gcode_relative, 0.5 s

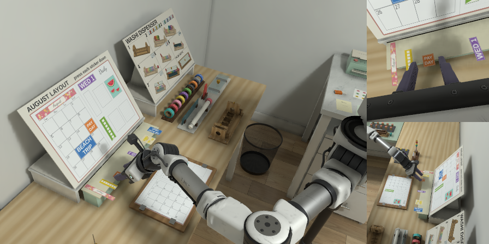R 887 -29 91, 66 -21 -73, -30 -95 0, 43. Camera 645 632 908, 6 -76 -65, -99 -14 7

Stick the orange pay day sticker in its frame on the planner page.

G91 G1 X11.4 Y-4.7 Z-14.8
